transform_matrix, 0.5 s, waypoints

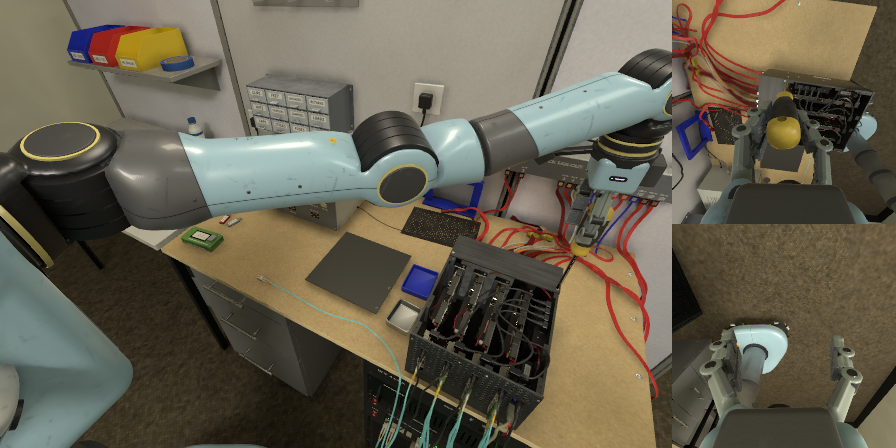R 506 -242 804, -5 0 -100, 0 -100 0, 104. L 549 667 1043, 5 5 -100, 7 -100 -4, 31. Camera 423 132 1419, -42 63 -65, 86 51 -6
right matrix: 0.999 -0.001 -0.054 0.506 -0.001 -1.000 0.000 -0.242 -0.054 0.000 -0.999 0.804; gripper: 0.104
left matrix: 0.996 0.071 0.053 0.549 0.068 -0.997 0.048 0.667 0.056 -0.044 -0.997 1.043; gripper: 0.031

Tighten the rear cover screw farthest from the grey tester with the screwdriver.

right matrix: 0.999 0.000 -0.043 0.507 -0.001 -1.000 -0.002 -0.241 -0.043 0.002 -0.999 0.803
left matrix: 0.797 -0.600 0.067 0.548 -0.603 -0.797 0.043 0.672 0.028 -0.075 -0.997 1.032; gripper: 0.000
